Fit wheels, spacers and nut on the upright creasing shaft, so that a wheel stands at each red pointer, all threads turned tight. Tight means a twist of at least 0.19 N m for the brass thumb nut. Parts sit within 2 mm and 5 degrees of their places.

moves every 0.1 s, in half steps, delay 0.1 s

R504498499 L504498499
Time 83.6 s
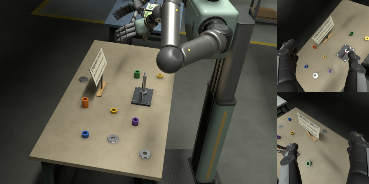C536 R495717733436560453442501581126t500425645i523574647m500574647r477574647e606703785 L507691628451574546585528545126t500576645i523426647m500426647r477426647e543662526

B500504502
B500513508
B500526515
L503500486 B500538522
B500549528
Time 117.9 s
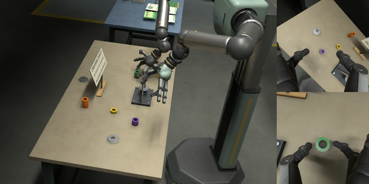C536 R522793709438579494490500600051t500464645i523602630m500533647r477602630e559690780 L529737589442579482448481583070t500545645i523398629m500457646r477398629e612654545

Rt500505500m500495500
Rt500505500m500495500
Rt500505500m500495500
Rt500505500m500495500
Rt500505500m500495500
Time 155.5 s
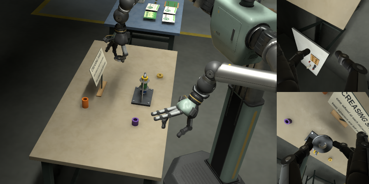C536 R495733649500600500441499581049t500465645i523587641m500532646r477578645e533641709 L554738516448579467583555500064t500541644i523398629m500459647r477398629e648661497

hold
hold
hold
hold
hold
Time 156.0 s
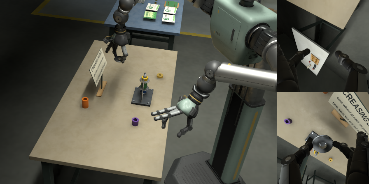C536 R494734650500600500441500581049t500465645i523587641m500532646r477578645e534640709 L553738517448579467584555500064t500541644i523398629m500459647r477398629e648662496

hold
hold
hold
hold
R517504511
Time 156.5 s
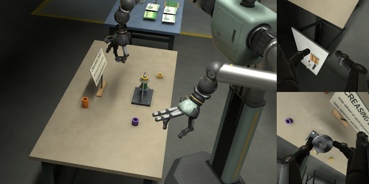C536 R494734649500600500441500581049t500465645i523587641m500532646r477578645e534640709 L554738516448579467584555500064t500541644i523398629m500459647r477398629e649662496

R538510516
R561520527
R576528534
R585534539
R587536540499500498500
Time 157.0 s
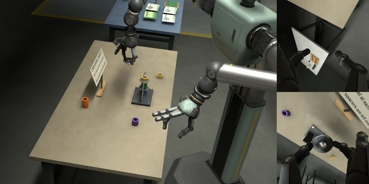C536 R510740657499600500441500581049t500465645i523587641m500532646r477578645e536644722 L554738516448579467584555500064t500541644i523398629m500459647r477398629e649662496

R589536540
R587538538e514518538
R583542535
R574542533
R554538525
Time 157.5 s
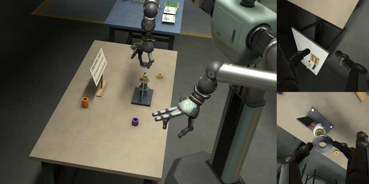C536 R532751666500600500441500581049t500465645i523587641m500532646r477578645e540650733 L554738516448579467584555500064t500541644i523398629m500459647r477398629e648662496

R533532515
R514518508
hold
hold
hold
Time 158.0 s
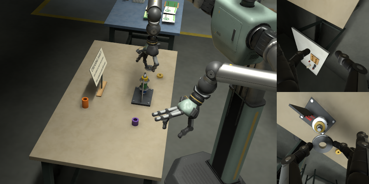C536 R536756668500600500441500581049t500465645i523587641m500532646r477578645e540653735 L554738516448579467584555500064t500541644i523398629m500459647r477398629e648662496

hold
hold
R486498484
R471500468
R470500466
R478502476
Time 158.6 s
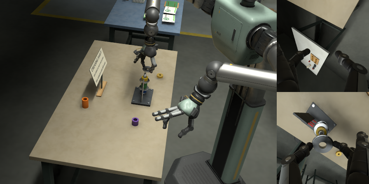C536 R532757663500600500441500581049t500465645i523587641m500532646r477578645e537653729 L554738516448579467584555500064t500541644i523398629m500459647r477398629e648662496

R492510490
R500520500
R504532505e493512486
R501538504
R501532502
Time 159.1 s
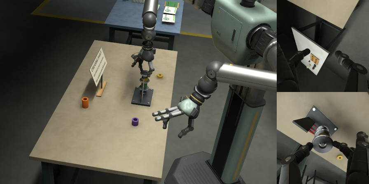C536 R530763662500600500441500581049t500465645i523587641m500532646r477578645e535655726 L554738516448579467584555500064t500541644i523398629m500459647r477398629e648662496

R503522501e495524493
R503510501e497518499
hold
hold
hold
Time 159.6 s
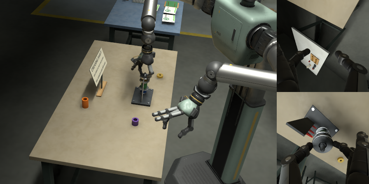C536 R530767662500600500441500581049t500465645i523587641m500532646r477578645e535658726 L554738516448579467584555500064t500541644i523398629m500459647r477398629e648661496

Rt500511498m500483497
Rt500504499m500494499
R501498502t500499500m500501500
R501494502
R503478501t500499500
R501456502t500499500m500501500
R497430503500504500500t500497500i500503498m500503500r500506497
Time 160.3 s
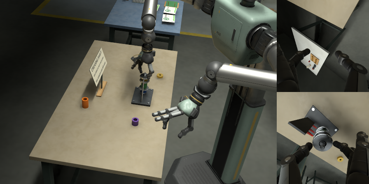C536 R530762662500600500441500581052t500464645i523587641m500534646r477578645e536656727 L554738516448579467584555500064t500541644i523398629m500459647r477398629e648661496

R491414510500508500500t500493500i500508494m500507500r500514492
R482428528500510500500t500492500i500511491m500509500r500514492
R480454550500510500500i500511492r500513491
R492490571502512499500t500496500i500508494r500512491
R511520588502516499500i500505496r500510493
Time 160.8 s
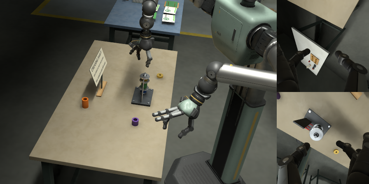C536 R526748672500600500449500586069t500456645i523600631m500543646r477596634e543652739 L554738516448579467584555500064t500541644i523398629m500459647r477398629e648661496

R529542591500520500500e548532574
R543550587500520500500
R552556579500520500500i500502498r500501499
R557558573500522500500
R562562569500522500500
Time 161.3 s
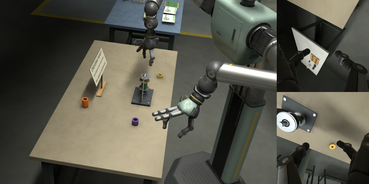C536 R538763696500600499468501595070t500455645i523600631m500543646r477601631e559663759 L554738516448579467584555500064t500541644i523398629m500459647r477398629e648661496

R562564565502520499500e569548554
R561566563502520499500
R560566559501518502500
R558570553501516502500
R553572545501514502500e534508517
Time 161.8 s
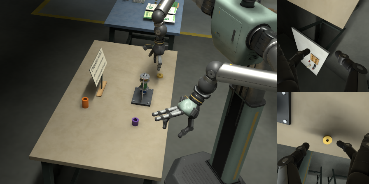C536 R553780710500600500484500599070t500455645i523600631m500543646r477601630e577673771 L554738516448579467584555500064t500541644i523398629m500459647r477398629e648662496

R537562531500512500500
R519544517500508500500
R507524506
hold
hold
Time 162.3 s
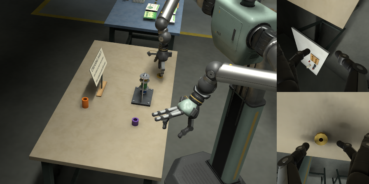C536 R557791715500600500490500599070t500455645i523600631m500543646r477601630e578674771 L553738516448579467584555500064t500541644i523398629m500459647r477398629e648661496

hold
hold
hold
R500498496
hold
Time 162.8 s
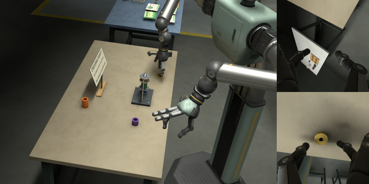C536 R557791714500600500490500599070t500455645i523600631m500543646r477601630e578673771 L554738516448579467584555500064t500541644i523398629m500459647r477398629e648661496

hold
hold
R502516499t500502500i500502498m500498500
R501532497t500505500m500495500
R499534498t500509500m500491500
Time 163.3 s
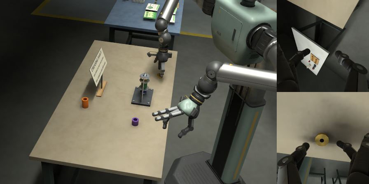C536 R557794714500600500490501599067t500457645i523600631m500542646r477601630e574674769 L554738516448579467584555500064t500541644i523398629m500459647r477398629e648661496

R500526500t500511500m500489500
R502514499t500512500m500488500
Rt500512500m500488500
R503498501t500512500m500488500
Rm500490500
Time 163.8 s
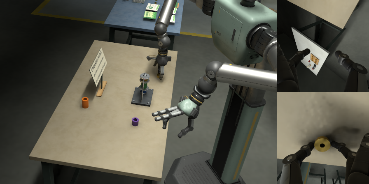C536 R557798714500600499490501599038t500471645i523600632m500527647r477601630e572674768 L554738516448579467584555500064t500541644i523398629m500459647r477398629e648661496

Rt500510497i500501499m500484495r500499500
Rt500522491i500499501m500466484r500497502
Rt500531485i500495504m500455473r500494505
Rt500530486i500494505m500456475r500495504
Rt500532486i500493505m500454474r500496503
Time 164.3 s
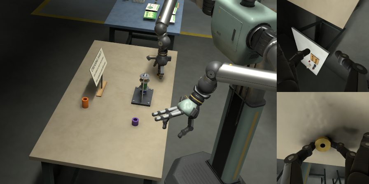C536 R557798714500600499490501599033t500474644i523595635m500525646r477594637e572674768 L554738516448579467584555500064t500541644i523398629m500459647r477398629e648661496

Ri500494504r500496502
R502494499r500497502
R502480499i500495503
R500460496i500494503
R492438490
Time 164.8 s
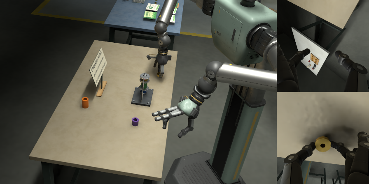C536 R557794713500600499490501599033t500474644i523587641m500525646r477587641e574674769 L554738516448579467584555500064t500541644i523398629m500459647r477398629e648661496

R482422479i500495503
R468418465i500495503
R455420453e459492477
R447428443e441494466 Le497504499
R449434436
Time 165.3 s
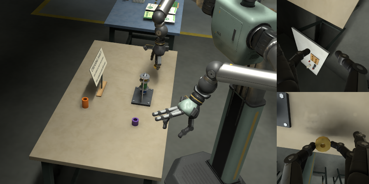C536 R547773704500600500490500599033t500474644i523580645m500525646r477587641e570672767 L554738516448579467584555500064t500541644i523398629m500459647r477398629e648662496

R451436431
R452438428
R458442426
R464446419e429462428
R474450412e428440416
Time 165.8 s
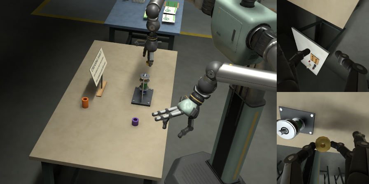C536 R535758684500600500490500599033t500474644i523580645m500525646r477587641e551665751 L554738516448579467584555500064t500541644i523398629m500459647r477398629e648662496

R488458411e437438416
R512474417e449460421
R536492429e459484430
R539508456e473502457
R531518480e485508476
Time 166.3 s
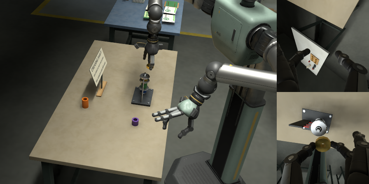C536 R538753664500600501490499599033t500474644i523580645m500525646r477587641e538656732 L554738516448579467584555500064t500541644i523398629m500459647r477398629e648662496

R517514494
R506504500
hold
R501498502
hold
hold
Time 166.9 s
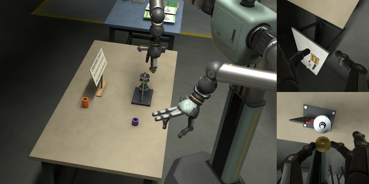C536 R540755663500600500490500599033t500474644i523580645m500525646r477587641e537657731 L554738516448579467584555500064t500541644i523398629m500459647r477398629e648662496

hold
R501498504
hold
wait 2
R476500498
R452502496
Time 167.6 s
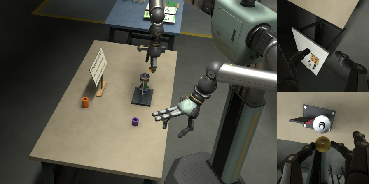C536 R540755663500600500489500599033t500474644i523580645m500525646r477587641e537658731 L554738516448579467584555500064t500541644i523398629m500459647r477398629e648662496

R452502498
R468502499
R485506499
R498512501
R503516503
